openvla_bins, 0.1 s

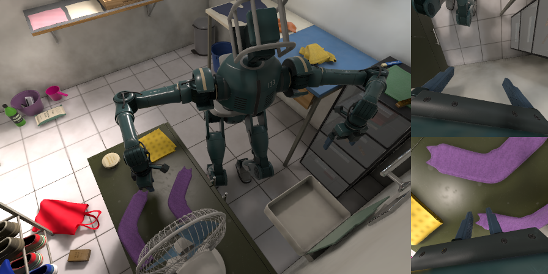R -215 189 962, 7 61 79, 16 78 -61, 30. L 562 31 1020, 0 61 79, 98 -15 11, 110. Base. Camera 1754, -1 -60 -80

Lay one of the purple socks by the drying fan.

117 131 130 128 134 138 69 128 128 128 128 128 128 255 128 128 128
